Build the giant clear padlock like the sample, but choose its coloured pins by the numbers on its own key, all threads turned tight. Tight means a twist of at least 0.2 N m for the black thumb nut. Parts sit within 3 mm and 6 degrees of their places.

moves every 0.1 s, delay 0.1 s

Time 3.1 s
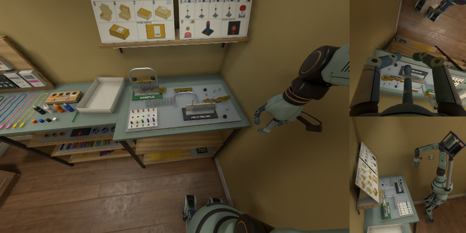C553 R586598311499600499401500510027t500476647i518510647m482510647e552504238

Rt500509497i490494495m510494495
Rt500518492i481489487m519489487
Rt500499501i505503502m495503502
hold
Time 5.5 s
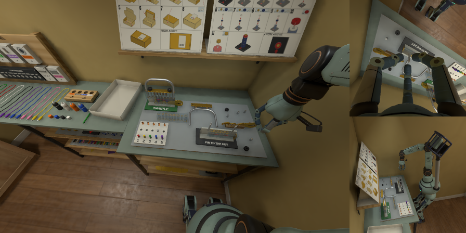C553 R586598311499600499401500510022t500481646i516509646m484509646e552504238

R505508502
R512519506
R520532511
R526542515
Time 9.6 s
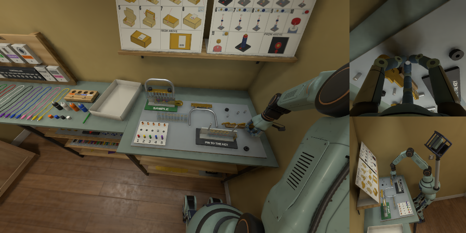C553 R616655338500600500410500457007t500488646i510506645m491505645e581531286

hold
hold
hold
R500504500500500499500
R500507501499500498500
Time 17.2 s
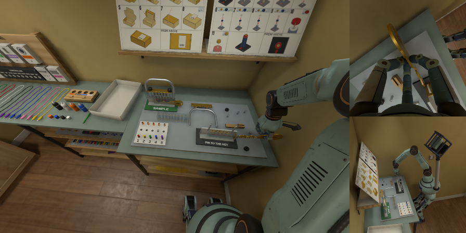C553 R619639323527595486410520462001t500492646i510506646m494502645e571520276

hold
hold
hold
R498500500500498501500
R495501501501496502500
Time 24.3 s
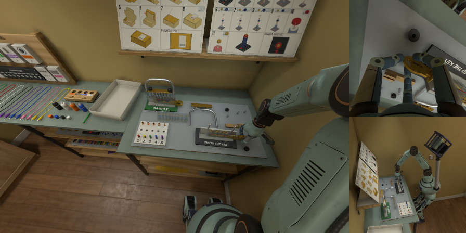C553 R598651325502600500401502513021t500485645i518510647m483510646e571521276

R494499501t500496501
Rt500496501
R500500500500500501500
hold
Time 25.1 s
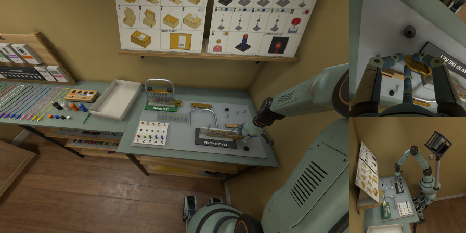C553 R597648325500600500401500512023t500480646i517510647m484509646e570520275

R503463500m499501500
R493458501m498501501
R482455502
R469457504m499500501
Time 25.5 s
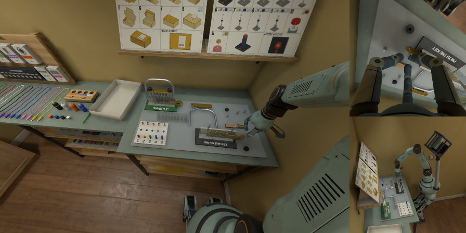C553 R595629326500600501401500512021t500481647i516509647m484509646e564513264

R459460505
R450467505
R445475504500501500500
R441483503500503501500
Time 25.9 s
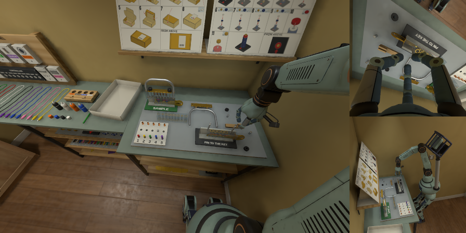C553 R577615327501600501401501513022t500481647i516509647m483509647e558509256

R439490503499505501500
R438496503499506501500
R437501503500507501500
R437505502500508502500
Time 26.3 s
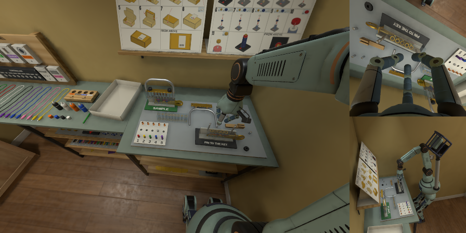C553 R548611329501600500402501521022t500481647i516509647m483509647e552507252

R437509502500509502500
R437513502500509501500
R439516502500509501500
R440518501500510502500
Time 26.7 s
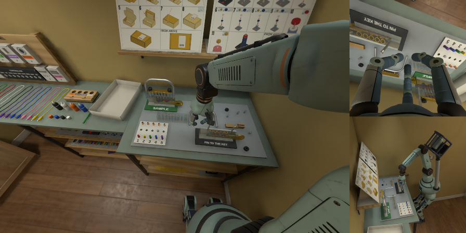C553 R521616329502600500406501534022t500481647i516509647m483509647e546510259

R440521501500510502500
R441523501500510501500
R442525500500509501500
R441527500500509502500
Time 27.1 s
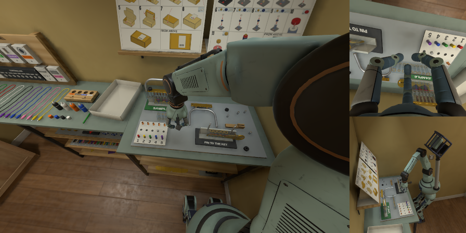C553 R499624330501600500411501546022t500481647i516509647m483509647e538514266

R442529500500509502500
R445530499500508501500
R449530499500506501500
R457527499501505501500
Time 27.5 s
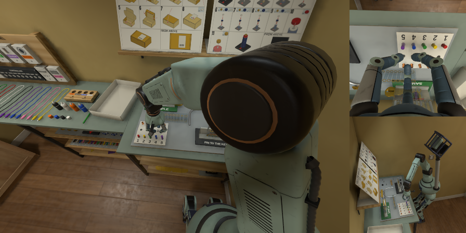C553 R474636329501600500418501557022t500481647i516509647m483509647e523522275

R467523500
R481518500500502501500
R492514500
R498507500
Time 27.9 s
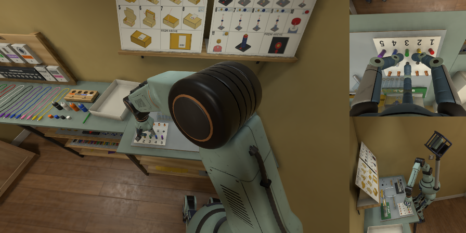C553 R462645329501600500421501561022t500481647i516509647m483509647e512531280

hold
hold
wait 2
R502508501
R504514501t500505500i495497500m505497500
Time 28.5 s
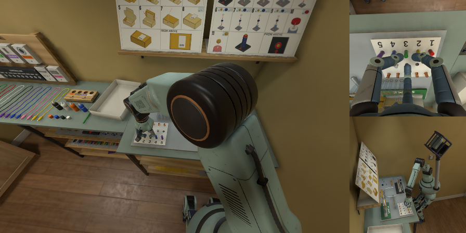C553 R462646329500600500421500561022t500481647i516509647m483509647e512532281

R503516501
R501515500t500505500i495497500m505497500
R500509500t500501500i498499499m502499499
R500503500t500504498i494497497m507497497
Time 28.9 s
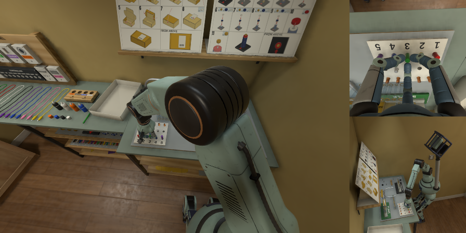C553 R463653329500600500420500561011t500486647i512506647m488507647e511534283

Rt500509496i489494494m512494494
Rt500512494i485491491m515491491
hold
hold
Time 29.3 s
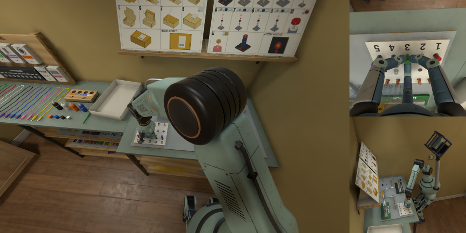C553 R463653329500600500421500561007t500488646i509505646m490505646e511534283

R500489500
R502478500i487493492
R510470498
R520466497
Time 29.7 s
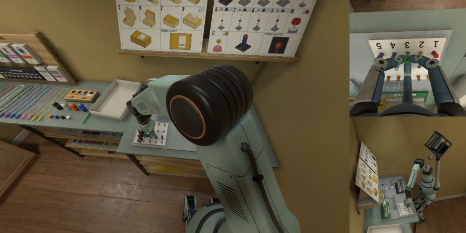C553 R463648329500600500420500561007t500488646i509505646m490505646e512532281

R534463497500499500500
R547463495500497500500
R555466494500494499500
R559470494500492499500
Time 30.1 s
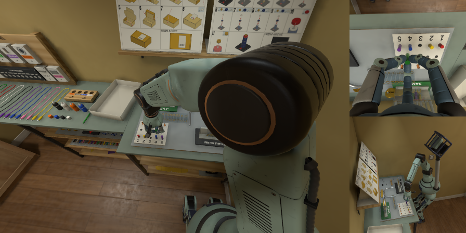C553 R477633328499600501419499559007t500488646i509505646m490505646e525521273

R561474495499490499500
R561478496499488499500
R563481497500488499500
R565483497500487499500
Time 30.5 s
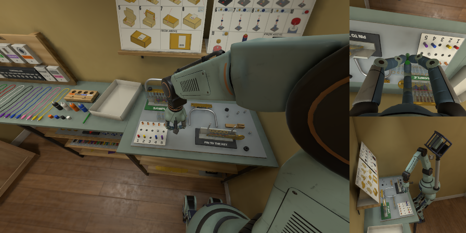C553 R503621326499600500411499546007t500488646i509505646m490505646e540511262

R565487498500487498500
R565491500500487498500
R562497502499488499500
R558502505499490499500
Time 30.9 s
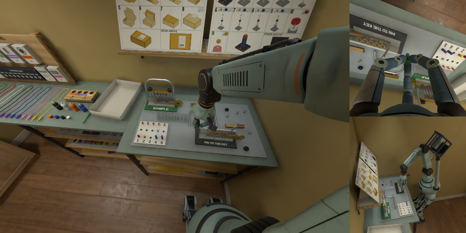C553 R531615325499600501404499529007t500488646i509505646m490505646e550507252

R545509508500492498500
R529516510500494498500
R513524512500496499500
R502528513500497499500
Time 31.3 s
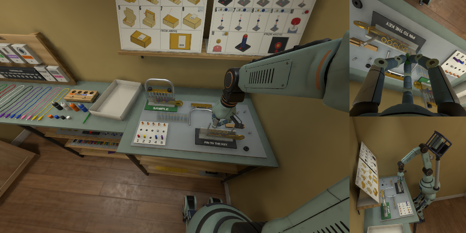C553 R551618327500600500401500517007t500488646i509505646m490505646e552508255

R498525509500497499500
R497518504
R498510501
hold
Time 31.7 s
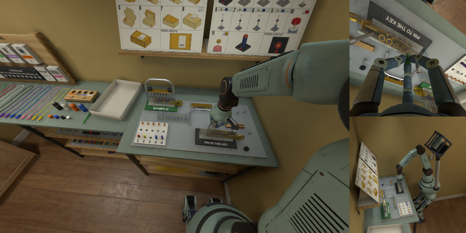C553 R551629331500600499401500512007t500488646i509505646m490505646e552511263

hold
hold
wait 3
R499503499
R499506498
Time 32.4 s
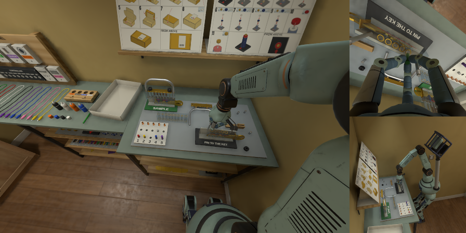C553 R551630331500600500401500513007t500488646i509505646m490505646e552512264

R499509499
R500511500
R500513500
R500514500
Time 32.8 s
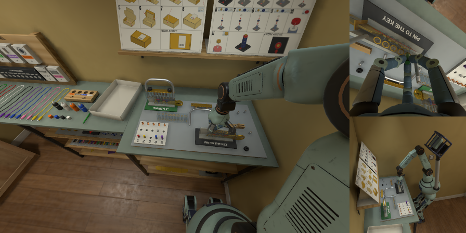C553 R550634331500600500401500513007t500488646i509505646m490505646e552512266

R500509500
R500503500
hold
hold
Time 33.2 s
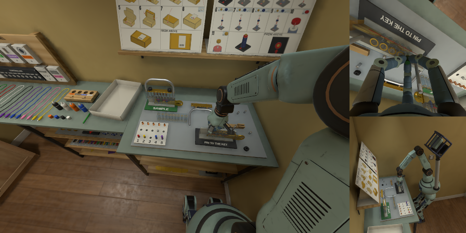C553 R550637331500600500401500513007t500488646i509505646m490505646e552514268

Rt500507496i490494494m511494493
Rt500503499i496498498m504498498
Rt500499500i501501500m499501500
Rt500497500i503502500m497502500
Rt500497500
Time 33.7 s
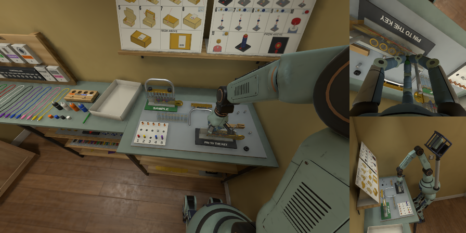C553 R550637331500600500401500513010t500487646i511506646m489506646e552514268

hold
R500498500t500497500i504502500m497502500
R500490500m497502500
R501480500i503502501m497502501
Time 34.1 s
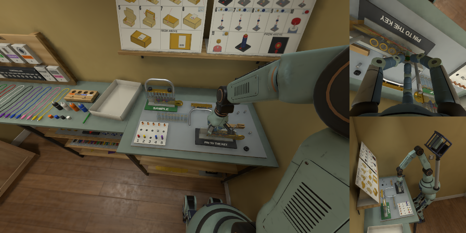C553 R550637331500600500401500513015t500484646i513507646m487508646e552514268

R504469499t500499501i502501501
R505462500t500499501
R501465500
R493473500
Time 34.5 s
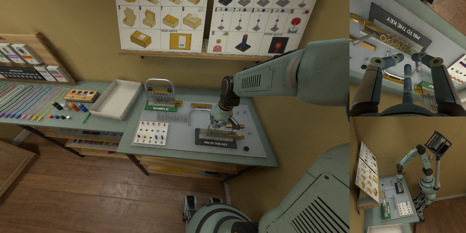C553 R552622331500600500401500513021t500481647i516509647m484509647e552509258

R480481500
R468488500
R454495501
R444501501500501501500
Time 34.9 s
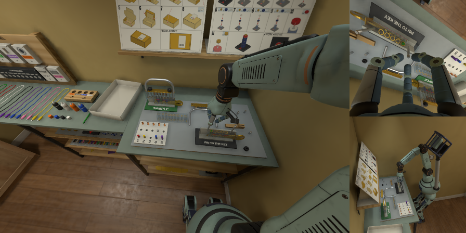C553 R544615331501600500401501513021t500481647i516509647m484509647e551508256

R440506500500504501500
R439509500500507501500
R438512500500511501500
R439514501500513501500
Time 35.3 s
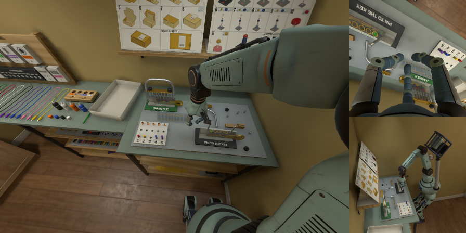C553 R515618331501600500402501520021t500481647i516509647m484509647e542511262

R439516501500515501500
R439517500500516502500
R440518500500516502500
R442519500500516501500
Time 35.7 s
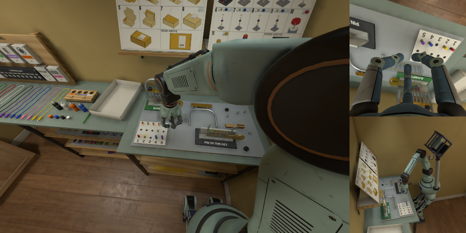C553 R492623331501600500408501539021t500481647i516509647m484509647e533516269

R442521500500517501500
R443523501500516501500
R444525501500514501500
R446527501501513501500
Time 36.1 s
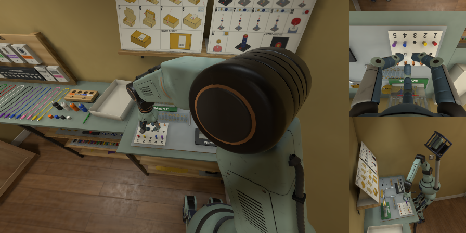C553 R466632331501600499420501560021t500481647i516509647m484509647e518526277

R455528501501511501500
R467528500500508501500
R482524500
R493519501501502501500
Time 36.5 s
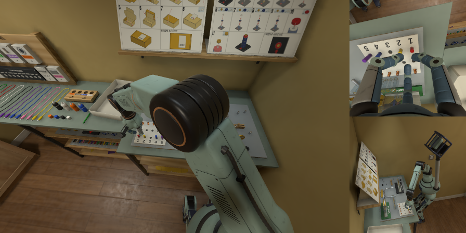C553 R447644331501600500431501572021t500481647i516509647m484509647e504538281

R499510501
R500503500500500501500
hold
hold
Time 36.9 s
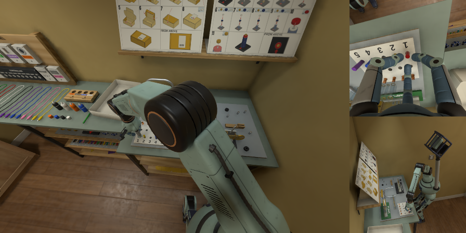C553 R445649331500600500432500573021t500481647i516509647m484509647e502541283

hold
R500507500
R500513501t500506500i496498500m505497500
R500515501
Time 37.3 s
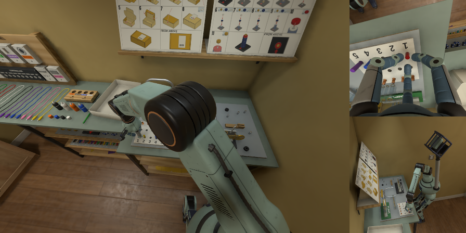C553 R445652331500600500432500573020t500483647i516509647m484509647e501543283

R500513500t500506500i495498500m505497500
R500507500t500502499i498499499m503499499
Rt500506497i493496496m507496496
Rt500510495i488493493m512493493
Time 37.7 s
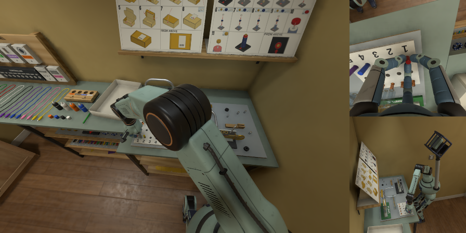C553 R445655331500600500432500573010t500488647i512507646m489507647e500544284

Rt500512494i486492492m515491491
hold
Rt500510495
R500499500
R500490500m513493492
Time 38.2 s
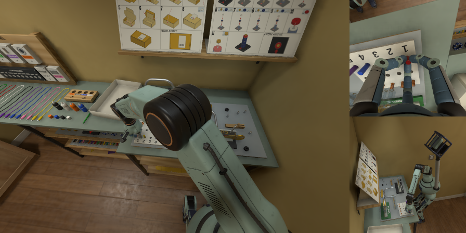C553 R445655331500600500432500573007t500489646i510506645m490505646e500544284

R502480499
R509473496
R518468493
R532464488500499500500
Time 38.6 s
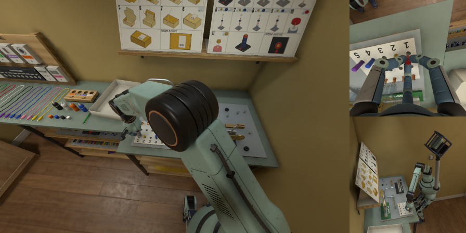C553 R447648330500600500432500573007t500489646i510506645m490506646e503539282

R544464484500498500500
R552466483500496499500
R556470482499495499500
R558473484499495499500
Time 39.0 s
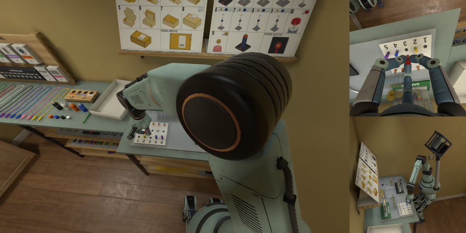C553 R467631323500600501429499570007t500489646i510506645m490506646e523520270

R559476485499495499500
R560479487499494499500
R561482489500494499500
R563484491500493499500
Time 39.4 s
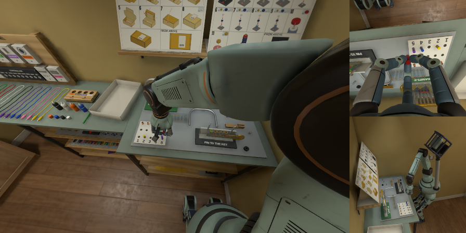C553 R493621317499600500423499564007t500489646i510506645m490506646e540510257

R564487494499493499500
R565490498499494498500
R566494502500494498500
R565500508500493499500
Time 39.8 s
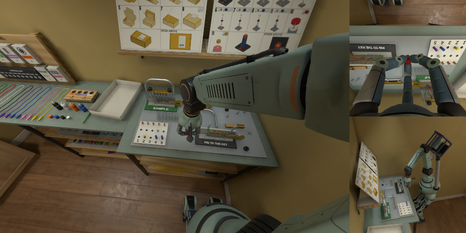C553 R521615315499600500417499556007t500489646i510506645m490506646e550506246

R563506514500494499500
R557513520500495498500
R547520525500496498500
R535526526500497499500
